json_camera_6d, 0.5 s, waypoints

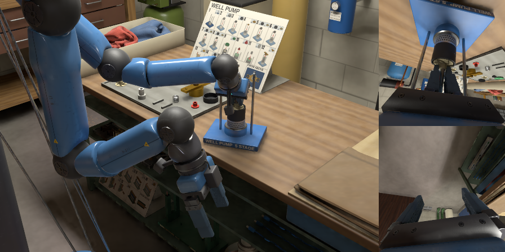R 53 193 1005, 36 87 34, 35 -46 81, 94. L 151 -83 1484, 24 33 91, -94 -15 31, 16. Base. Camera 794, -2 -87 -49
{"right": {"position": [0.053, 0.193, 1.005], "rotation": [-0.864, 0.171, 0.474, 0.354, -0.463, 0.813], "gripper": 0.094}, "left": {"position": [0.151, -0.083, 1.484], "rotation": [-0.243, 0.930, -0.277, -0.939, -0.154, 0.306], "gripper": 0.016}, "base": [0.000, 0.000, 0.000]}

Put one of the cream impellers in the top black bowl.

{"right": {"position": [0.052, 0.193, 1.005], "rotation": [-0.864, 0.171, 0.474, 0.354, -0.463, 0.813], "gripper": 0.094}, "left": {"position": [0.151, -0.071, 1.491], "rotation": [-0.243, 0.930, -0.277, -0.939, -0.154, 0.306], "gripper": 0.031}, "base": [0.000, 0.000, 0.000]}
